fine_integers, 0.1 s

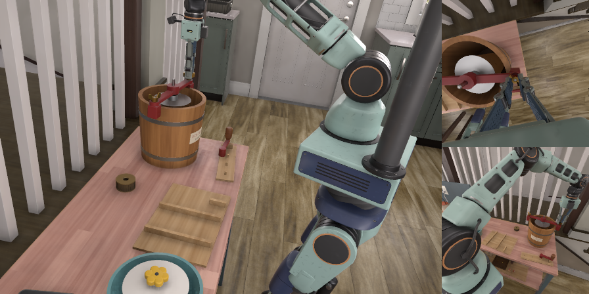R 639 -137 276, 0 0 -100, 42 -91 0, 17. Base. Camera -119 916 685, 43 -77 -47, -84 -54 11
63863,-13719,27570,-30684,-6686,-10,1690,0,0,0

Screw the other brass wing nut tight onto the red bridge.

64050,-13507,27574,-31377,1361,-20,1143,-9,0,0
